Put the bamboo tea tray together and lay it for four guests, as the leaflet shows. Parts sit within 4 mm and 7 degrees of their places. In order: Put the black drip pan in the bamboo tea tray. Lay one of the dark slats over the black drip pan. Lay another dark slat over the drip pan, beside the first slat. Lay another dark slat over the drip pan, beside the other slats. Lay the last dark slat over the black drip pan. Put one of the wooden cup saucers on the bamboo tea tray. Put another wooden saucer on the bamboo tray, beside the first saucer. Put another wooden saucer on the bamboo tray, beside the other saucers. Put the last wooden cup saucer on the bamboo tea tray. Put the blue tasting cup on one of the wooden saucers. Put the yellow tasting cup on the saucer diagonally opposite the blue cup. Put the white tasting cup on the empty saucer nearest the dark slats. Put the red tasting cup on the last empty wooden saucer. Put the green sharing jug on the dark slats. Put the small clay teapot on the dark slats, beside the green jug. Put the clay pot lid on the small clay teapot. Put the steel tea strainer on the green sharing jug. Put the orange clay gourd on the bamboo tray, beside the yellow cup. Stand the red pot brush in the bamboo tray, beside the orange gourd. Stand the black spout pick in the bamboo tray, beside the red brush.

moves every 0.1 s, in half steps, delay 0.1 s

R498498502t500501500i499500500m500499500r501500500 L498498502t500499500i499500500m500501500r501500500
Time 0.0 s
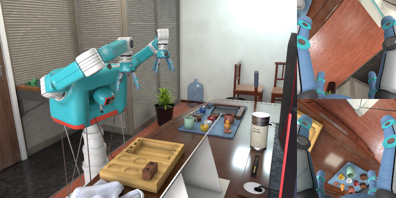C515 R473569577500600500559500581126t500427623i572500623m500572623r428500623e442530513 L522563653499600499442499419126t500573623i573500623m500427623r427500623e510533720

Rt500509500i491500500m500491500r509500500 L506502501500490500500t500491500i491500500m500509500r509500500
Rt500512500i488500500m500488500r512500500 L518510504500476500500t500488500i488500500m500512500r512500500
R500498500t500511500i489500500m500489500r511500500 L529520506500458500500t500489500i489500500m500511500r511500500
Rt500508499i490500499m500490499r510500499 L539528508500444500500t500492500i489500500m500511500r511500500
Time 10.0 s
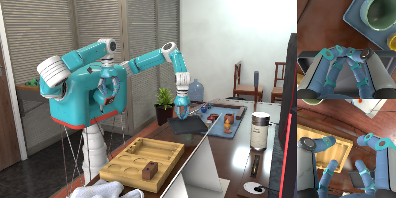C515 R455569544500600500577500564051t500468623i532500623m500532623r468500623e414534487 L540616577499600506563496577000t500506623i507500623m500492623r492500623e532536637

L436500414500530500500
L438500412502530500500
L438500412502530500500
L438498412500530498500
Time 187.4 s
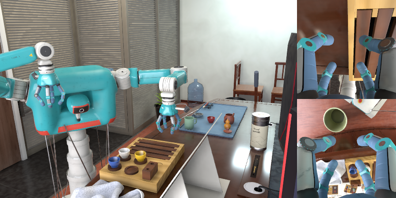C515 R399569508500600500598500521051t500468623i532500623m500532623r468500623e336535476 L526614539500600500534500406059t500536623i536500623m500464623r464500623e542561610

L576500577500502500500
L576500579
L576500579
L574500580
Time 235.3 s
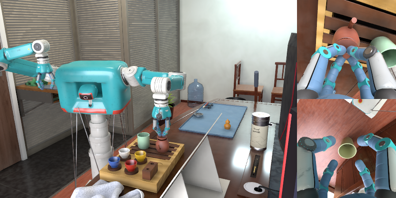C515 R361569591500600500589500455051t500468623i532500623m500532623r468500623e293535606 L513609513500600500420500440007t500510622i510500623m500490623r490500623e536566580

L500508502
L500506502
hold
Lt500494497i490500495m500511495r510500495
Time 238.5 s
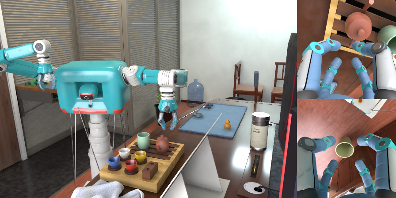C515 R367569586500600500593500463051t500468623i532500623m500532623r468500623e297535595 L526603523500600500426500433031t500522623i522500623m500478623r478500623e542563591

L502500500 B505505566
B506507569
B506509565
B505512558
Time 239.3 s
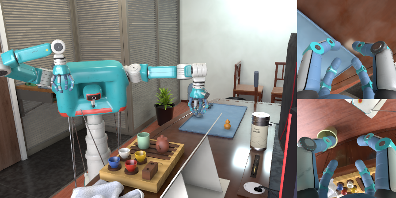C515 R393569570500600500600500500051t500468623i532500623m500532623r468500623e325535553 L564603569500600500455500411031t500522623i522500623m500478623r478500623e554563639

B503521510
R497496504 L498496500
hold
hold
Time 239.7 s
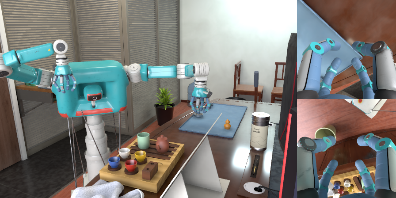C515 R394569569500600500600500501051t500468623i532500623m500532623r468500623e326535551 L565603570500600500457500410031t500522623i522500623m500478623r478500623e554563640

hold
L502500513500496500500t500507500i507500500m500493500r493500500 B500500500
L504504529500492500500t500515500i515500500m500485500r485500500
L510512553500486500500t500518500i518500500m500482500r482500500
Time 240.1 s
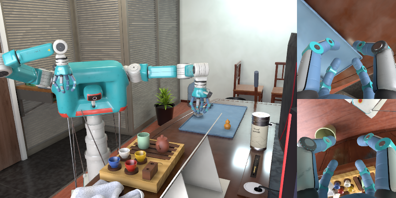C515 R394569569500600500600500501051t500468623i532500623m500532623r468500623e326535551 L566604573500600500459500409042t500528623i527500623m500473623r473500623e555563643

L510520571500480500500m500486500r486500500
L513524586500476500500
L516524595498474500500
L517524599498472500500
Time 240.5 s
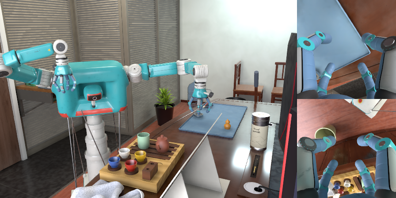C515 R394569569500600500600500501051t500468623i532500623m500532623r468500623e326535551 L569609590500600500476500403068t500541623i540500623m500460623r460500623e555556661

L517526599500472502500
L517526599502472502500
L517526599500472500500
L515526597500472500500
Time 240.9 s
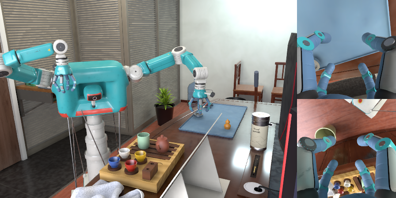C515 R394569569500600500600500501051t500468623i532500623m500532623r468500623e326535551 L572616612500600500497500400069t500541623i541500623m500459623r459500623e548537675

L515526597500472500500
L517526597500472500500e469456524
L516526595500474500500
L512522584500478500500
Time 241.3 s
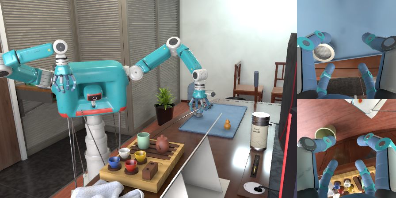C515 R394569569500600500600500501051t500468623i532500623m500532623r468500623e326535551 L575621630500600500516500401069t500541623i541500623m500459623r459500623e543528679

L510518571500480500500
L507512548502486500500
L505506527502492500500
L502502511
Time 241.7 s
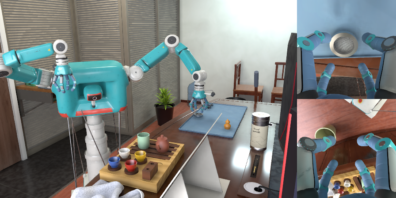C515 R394569569500600500600500501051t500468623i532500623m500532623r468500623e326535551 L577625643500600500528500404069t500541623i541500623m500459623r459500623e539524682

hold
hold
L498508502
L498520502
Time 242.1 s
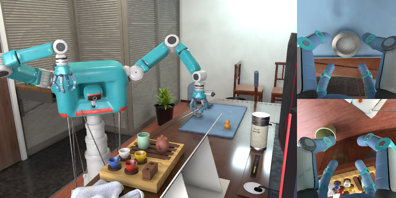C515 R394569569500600500600500501051t500468623i532500623m500532623r468500623e326535551 L577626644500600500529500404069t500541623i541500623m500459623r459500623e539525682

L498530502
L500532502498500500500
L500526502
L500518500
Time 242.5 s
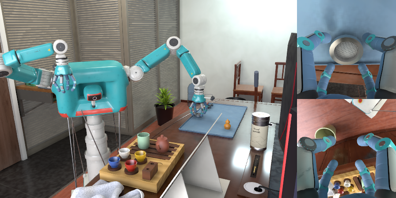C515 R394569569500600500600500501051t500468623i532500623m500532623r468500623e326535551 L577633644500600499529500404069t500541623i541500623m500459623r459500623e542528681

hold
L500500500
hold
Lt500492500i491500500m500508500r509500500
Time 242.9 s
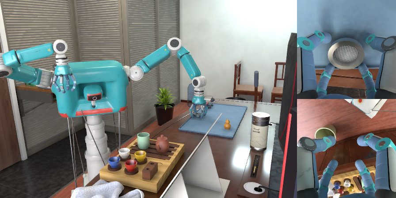C515 R394569569500600500600500501051t500468623i532500623m500532623r468500623e326535551 L577634644500600499529499404069t500541623i541500623m500459623r459500623e543529680

Lt500488500i488500500m500512500r512500500
Lt500491500i492500500m500508500r508500500
Lt500496499i493500498m500507498r507500498
Lt500492497i486500495m500514495r514500495
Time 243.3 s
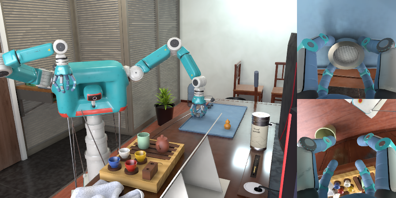C515 R394569569500600500600500501051t500468623i532500623m500532623r468500623e326535551 L577634644500600499529499404054t500533623i534500624m500466623r466500624e543529680

Lt500487495i479500492m500521492r521500492
Lm500519494
Lt500487496
hold
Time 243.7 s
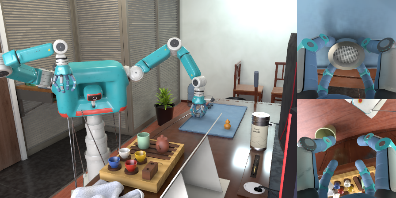C515 R394569569500600500600500501051t500468623i532500623m500532623r468500623e326535551 L577634644500600499529499404052t500532622i532500623m500468622r468500623e543529680

Lm500519494
hold
L500490502
L499476506
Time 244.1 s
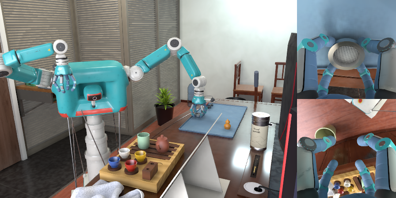C515 R394569569500600500600500501051t500468623i532500623m500532623r468500623e326535551 L577634644500600499529500404052t500532622i532500623m500468622r468500623e542528680

L491466494
L476462469
L458466443
L446472422
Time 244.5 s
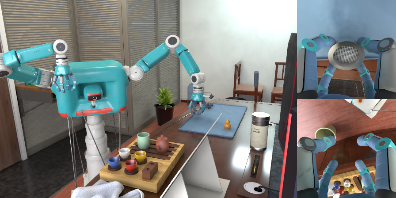C515 R394569569500600500600500501051t500468623i532500623m500532623r468500623e326535551 L572627638500600499529499404051t500532622i532500623m500468622r468500623e540525680

L440476412500502500500
L439480410
L439480410
L439478410
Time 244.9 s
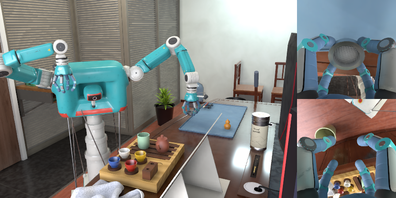C515 R394569569500600500600500501051t500468623i532500623m500532623r468500623e326535551 L559623618500600500528500404051t500532622i532500623m500468622r468500623e544529677

L437480410
L437480410500502500500
L439478410e547624450
L439478410e534620423
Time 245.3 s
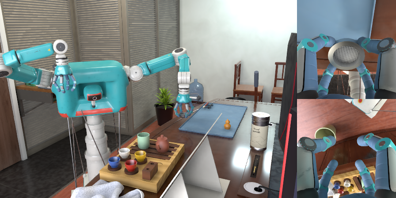C515 R394569569500600500600500501051t500468623i532500623m500532623r468500623e326535551 L545618599500600500527500404051t500532622i532500623m500468622r468500623e554552669

L437478410e519600404
L434480411500502500500
L434480411
L436478412500502500500
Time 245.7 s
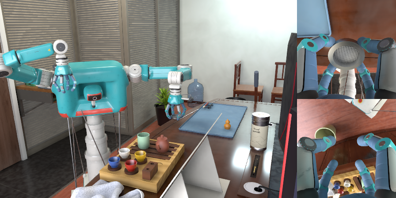C515 R394569569500600500600500501051t500468623i532500623m500532623r468500623e326535551 L531614579500600500527500404051t500532622i532500623m500468622r468500623e555570646

L436478412e473520392
L436480412500502500500e464496393
L436478414e461480402
L438478414e453486407
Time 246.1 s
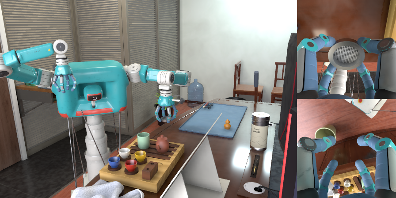C515 R394569569500600500600500501051t500468623i532500623m500532623r468500623e326534551 L518610559500600501526501403051t500532622i532500623m500468622r468500623e548570623

L438480414498502500500e447482410
L438482412e439474410
L438480412
L436484412498502500500
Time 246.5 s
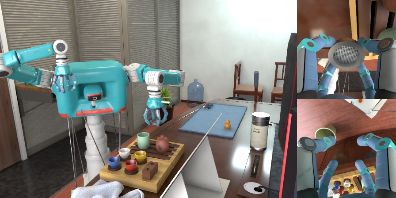C515 R394569569500600500600500501051t500468623i532500623m500532623r468500623e327535551 L504607539500600500525500403051t500532622i532500623m500468622r468500623e534566603

L441490419
L447496428
L463502450
L482508476
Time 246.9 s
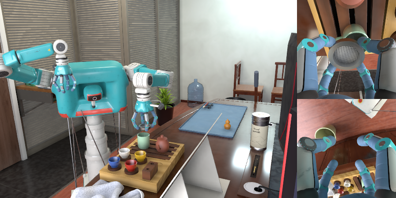C515 R394569569500600500600500501051t500468623i532500623m500532623r468500623e327535551 L493606524500600500524500403051t500532622i532500623m500468622r468500623e518564590

L497508493
L500504500
hold
hold
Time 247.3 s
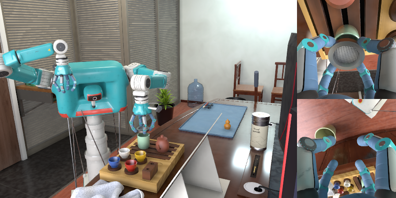C515 R394569569500600500600500501051t500468623i532500623m500532623r468500623e327535551 L492608522500600500524500403051t500532622i532500623m500468622r468500623e517565589

hold
L500498502
L500504500
L500508498
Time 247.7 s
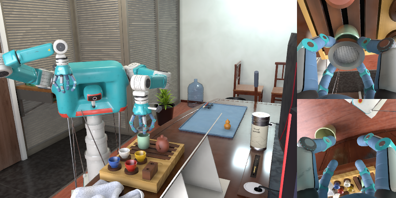C515 R394569569500600500600500501051t500468623i532500623m500532623r468500623e327535551 L492609522500600500524500403051t500532622i532500623m500468622r468500623e517565590

L502508498
L500506500
L500508502
L500508502i481501494r519501494
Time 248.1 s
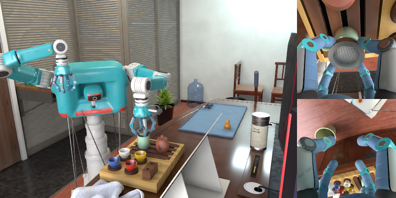C515 R394569569500600500600500501051t500468623i532500623m500532623r468500623e326535551 L493611522500600500524500403051t500532622i532500623m500468622r468500623e516567589

L500508502
L500506502
hold
Lt500491497i486501496m500513496r514501496
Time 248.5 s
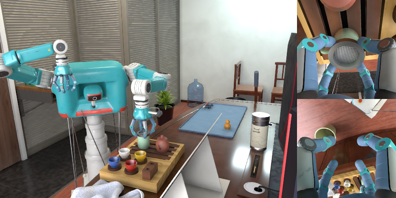C515 R394569569500600500600500501051t500468623i532500623m500532623r468500623e327535551 L493613522500600500524500403051t500532622i532500623m500468622r468500623e517568590

Lt500497499i496500499m500504499r504500499
Lt500501500i501500500m500499500r499500500
Lt500502500i502500500m500498500r498500500
Lt500503500i503500500m500497500r497500500
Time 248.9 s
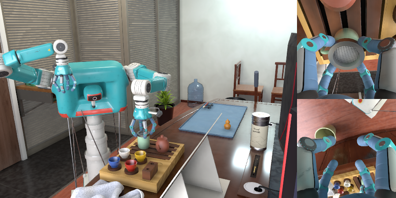C515 R394569569500600500600500501051t500468623i532500623m500532623r468500623e327535551 L493613522500600500524500403055t500534623i534500623m500466623r466500623e517568590

Lt500504500i504500500m500496500r495500500
Lt500506500i506500500m500494500r494500500
hold
hold
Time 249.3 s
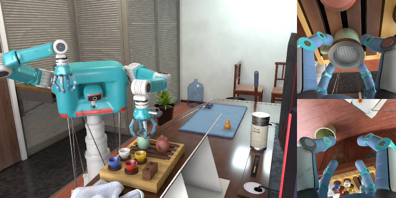C515 R394569569500600500600500501051t500468623i532500623m500532623r468500623e327535551 L493613522500600500524500403066t500540623i539500623m500461623r461500623e517568590

Lr498500500
L498498500
hold
hold
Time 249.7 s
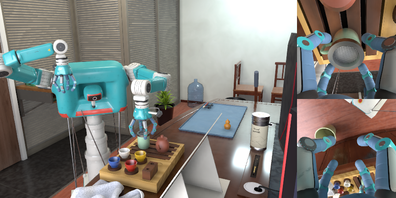C515 R394569569500600500600500501051t500468623i532500623m500532623r468500623e327535551 L493613522500600500524500403068t500541623i541500623m500459623r459500623e516568589

hold
L499484504
L499468506500502500500
L498456520500506500500
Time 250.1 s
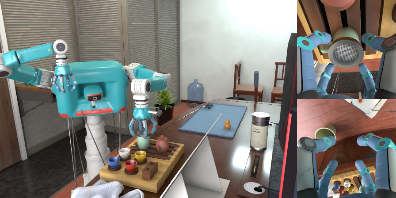C515 R394569569500600500600500501051t500468623i532500623m500532623r468500623e327535551 L493610522500600500524500403068t500541623i541500623m500459623r459500623e516566589

L496454542500512500500
L492470572500520500500
L489488596500528500500e567494550
L489496606500532500500e565488554
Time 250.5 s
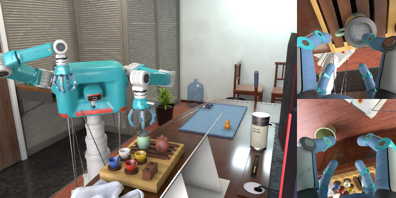C515 R394569569500600500600500501051t500468623i532500623m500532623r468500623e326535551 L491604536500600499509499400068t500541623i541500623m500459623r459500623e527564597

L488500608502532500500e556494554
L487512607502532500500
L488524602502530500500
L490532590502526500500
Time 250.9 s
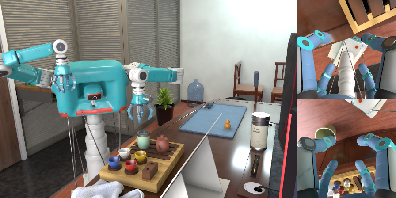C515 R394569569500600500600500501051t500468623i532500623m500532623r468500623e326534551 L488607559501600500485500401068t500541623i541500623m500459623r459500623e539564609

L491532574502522500500
L494524550500514500500
L496512528500508500500
L498504512
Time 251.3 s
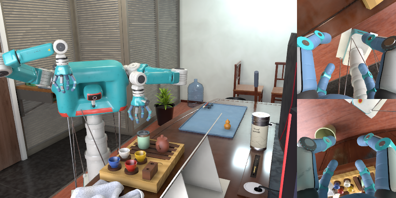C515 R394569569500600500600500501051t500468623i532500623m500532623r468500623e326534551 L487613571501600500474500404068t500541623i541500623m500459623r459500623e543567615

hold
hold
hold
B498500503
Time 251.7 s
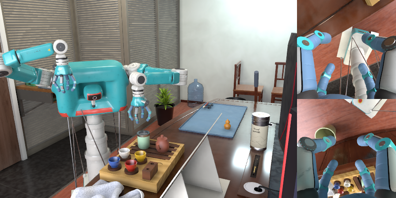C515 R394569569500600500600500501051t500468623i532500623m500532623r468500623e326534551 L487613571501600500473500404068t500541623i541500623m500459623r459500623e543567615

B491500512
B482500526
L500494508 B473499540
R501496506 B465500553
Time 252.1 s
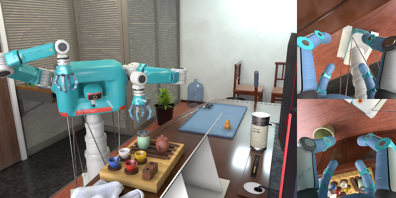C515 R395569574500600500600500505051t500468623i532500623m500532623r468500623e328534552 L488613579501600500477500403068t500541623i541500623m500459623r459500623e543567622

B459501563
L500498502 B453501575
B449501586
R500496502 B447502594
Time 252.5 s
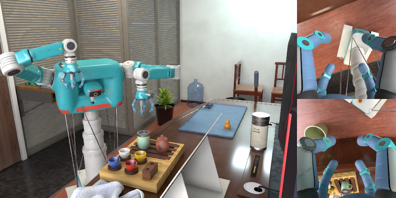C515 R400569593500600500597500522051t500468623i532500623m500532623r468500623e338534561 L490613615501600500494500400068t500541623i541500623m500459623r459500623e536567669

L500498500 B446502600
R502498500 L502498500 B447503602
B450505596
B454507591
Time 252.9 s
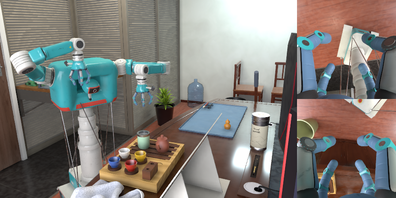C515 R404569613500600500591500542051t500468623i532500623m500532623r468500623e350534568 L488613653501600500515500401068t500541623i541500623m500459623r459500623e521567716

B459509582
B466510572
B475512560
R501500496 B484513548
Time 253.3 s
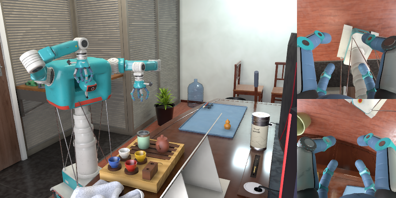C515 R405569626500600500584500554051t500468623i532500623m500532623r468500623e358534574 L483613676501600500528500404068t500541623i541500623m500459623r459500623e508567743

L501500496 B492514536
R500498498 B500515526
B507516520
B513517516
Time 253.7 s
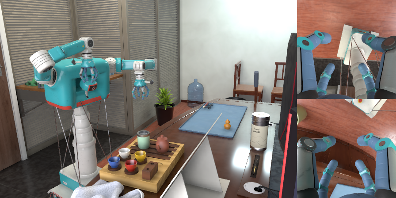C515 R415569628500600500577500564051t500468623i532500623m500532623r468500623e374534571 L486613688501600500539500408068t500541623i541500623m500459623r459500623e503567757

R498498498 L501498496 B518518516
R498498500 L500498498 B523519524
B528520532
L502500502 B533521541
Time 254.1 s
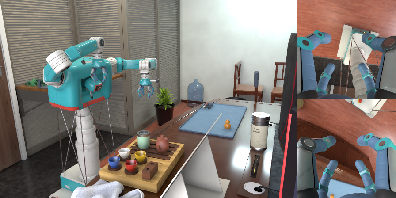C515 R433569627500600500568500573051t500468623i532500623m500532623r468500623e400534565 L496613695501600500551500414068t500541623i541500623m500459623r459500623e504567766

B537522547
R502498500 B540524552
B543526555
L502498502 B545528556
